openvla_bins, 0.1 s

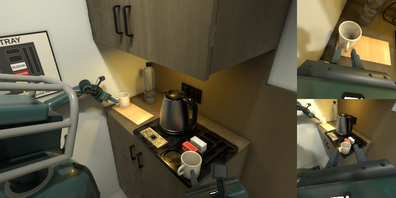R 139 182 458, 7 -17 98, 94 -33 -12, 46. L -215 5 1132, 55 34 76, 69 34 -64, 29. Base. Camera 629, -5 -87 -49

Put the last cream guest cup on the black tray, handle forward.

128 128 128 128 128 128 107 131 129 131 128 128 128 68 128 128 128
